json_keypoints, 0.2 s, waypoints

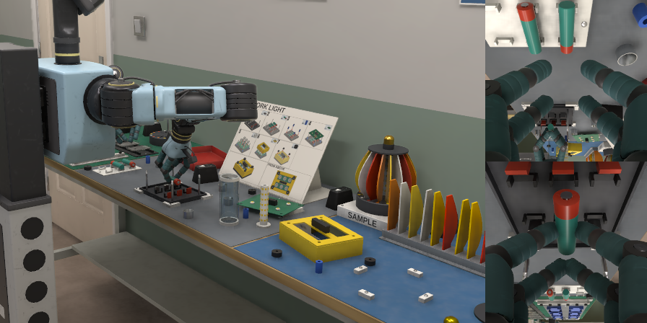R 373 23 62, 0 42 -91, -100 -1 0, 10, tips 18 -12 130, 19 14 131, -19 4 128, -19 -5 128. L 417 346 107, 0 -42 -91, 100 -1 0, 23, tips 19 20 131, 19 -20 131, -19 -20 131, -19 20 131. Base. Camera -656 -1522 604, 63 73 -26, 76 -64 2
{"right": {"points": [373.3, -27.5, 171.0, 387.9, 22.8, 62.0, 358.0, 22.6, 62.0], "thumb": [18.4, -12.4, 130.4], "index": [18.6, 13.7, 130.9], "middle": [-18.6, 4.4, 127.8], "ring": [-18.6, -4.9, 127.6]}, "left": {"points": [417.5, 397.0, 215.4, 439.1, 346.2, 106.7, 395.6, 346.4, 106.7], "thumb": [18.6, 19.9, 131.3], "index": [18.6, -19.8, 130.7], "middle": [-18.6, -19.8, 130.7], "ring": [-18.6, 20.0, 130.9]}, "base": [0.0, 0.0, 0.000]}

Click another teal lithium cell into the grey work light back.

{"right": {"points": [374.9, -25.9, 166.5, 384.6, 24.4, 57.6, 364.6, 24.2, 57.5], "thumb": [18.4, 16.6, 114.5], "index": [17.6, -29.3, 94.9], "middle": [-18.6, -27.9, 101.3], "ring": [-18.6, 27.4, 101.2]}, "left": {"points": [417.5, 401.5, 206.5, 439.1, 350.5, 97.9, 395.5, 350.8, 97.8], "thumb": [18.6, 19.8, 130.5], "index": [18.6, -20.2, 130.8], "middle": [-18.6, -20.2, 130.8], "ring": [-18.6, 20.4, 130.8]}}
